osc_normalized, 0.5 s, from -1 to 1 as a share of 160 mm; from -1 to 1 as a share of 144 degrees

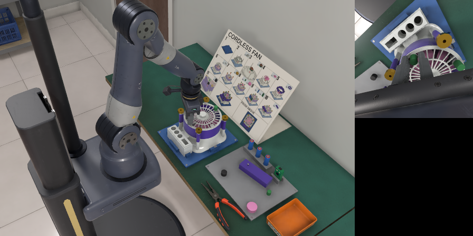R 358 29 125, 0 0 -100, 35 94 0, 20. Base. Camera -215 -755 1128, 38 58 -72, 84 -55 1

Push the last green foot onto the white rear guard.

[0.063, -0.241, 0.203, 0.000, -0.002, 0.027, 0.55, 0.000, 0.000, 0.000]
